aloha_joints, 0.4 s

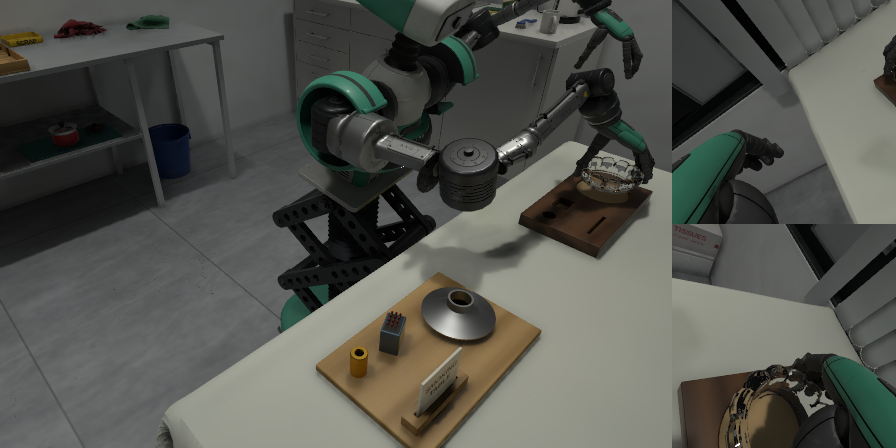R joints 101 9 -73 89 63 -79 41, 533 137 964, 0 -1 -100, 80 60 0, 96, tips 14 -17 120, 21 114 119, 4 108 125, -13 109 120, -28 103 103. L joints 71 103 -22 114 101 -85 19, 417 416 1099, -1 0 -100, -100 0 1, 96, tips 15 12 123, 21 -106 124, 4 -106 125, -13 -107 122, -28 -104 102. Torso joints 161. Base. Camera 629 -931 1448, -51 65 -57, 79 62 1
[1.247, 1.803, -0.383, 1.990, 1.769, -1.482, 0.324, 1.00, 0.015, 0.012, 0.123, 0.021, -0.106, 0.124, 0.004, -0.106, 0.125, -0.013, -0.107, 0.122, -0.028, -0.104, 0.102, 1.763, 0.158, -1.268, 1.556, 1.092, -1.383, 0.716, 1.00, 0.014, -0.017, 0.120, 0.021, 0.114, 0.119, 0.004, 0.108, 0.125, -0.013, 0.109, 0.120, -0.028, 0.103, 0.103, 0.161, 0.000, 0.000, 0.000]

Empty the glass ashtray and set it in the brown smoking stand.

[1.249, 1.806, -0.385, 1.992, 1.770, -1.480, 0.324, 1.00, 0.015, 0.012, 0.123, 0.021, -0.106, 0.124, 0.004, -0.106, 0.125, -0.013, -0.107, 0.122, -0.028, -0.104, 0.102, 1.749, 0.163, -1.277, 1.569, 1.078, -1.376, 0.725, 1.00, 0.009, -0.001, 0.123, 0.020, 0.100, 0.124, 0.004, 0.100, 0.126, -0.010, 0.098, 0.123, -0.028, 0.104, 0.103, 0.161, 0.000, 0.000, 0.000]
